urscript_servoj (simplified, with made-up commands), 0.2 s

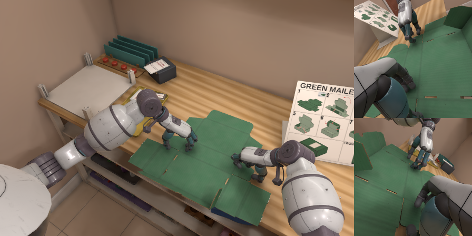R joints 85 40 -64 75 104 -63 -62, 805 -165 807, 2 12 -99, 15 98 12, 27, tips 24 23 136, 25 88 135, 8 54 93. L joints 65 28 -33 94 58 -82 -24, 760 119 826, -4 6 -100, -52 85 8, 59, tips 21 -17 153, 30 -96 154, 6 -98 154. Torso joints 437. Base. Camera 156 -316 1770, 56 40 -72, 55 -84 -4
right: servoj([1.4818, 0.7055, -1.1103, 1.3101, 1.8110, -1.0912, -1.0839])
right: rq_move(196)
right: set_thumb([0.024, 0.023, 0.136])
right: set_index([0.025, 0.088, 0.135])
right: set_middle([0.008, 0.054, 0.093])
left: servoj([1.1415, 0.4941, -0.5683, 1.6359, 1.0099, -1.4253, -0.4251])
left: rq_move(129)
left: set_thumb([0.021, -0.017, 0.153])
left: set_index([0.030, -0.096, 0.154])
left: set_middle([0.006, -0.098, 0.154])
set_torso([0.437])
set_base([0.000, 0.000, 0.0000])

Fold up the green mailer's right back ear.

right: servoj([1.5008, 0.7042, -1.1052, 1.3360, 1.8025, -1.0991, -1.0401])
right: rq_move(229)
right: set_thumb([0.024, 0.030, 0.132])
right: set_middle([0.008, 0.054, 0.092])
left: servoj([1.1432, 0.4893, -0.5812, 1.6216, 1.0008, -1.4297, -0.4277])
left: rq_move(109)
left: set_thumb([0.022, -0.017, 0.153])
left: set_index([0.031, -0.109, 0.155])
left: set_middle([0.006, -0.102, 0.154])
set_base([0.000, 0.000, -0.0004])
